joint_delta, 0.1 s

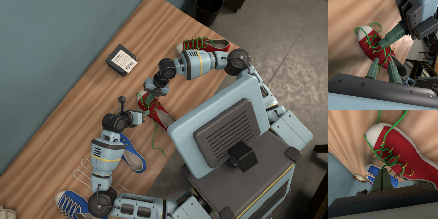R joints 123 17 -88 79 119 -59 94, 552 77 104, -12 67 -73, -68 -59 -43, 1. L joints 120 48 -79 101 115 -71 5, 518 128 127, -5 -61 -79, -71 -53 46, 26. Torso joints 315. Base. Camera 321 182 1175, 14 -13 -98, -64 -77 1

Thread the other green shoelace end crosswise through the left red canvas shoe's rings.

R510463503453492444422499 L482499505471536480482500 B500500500
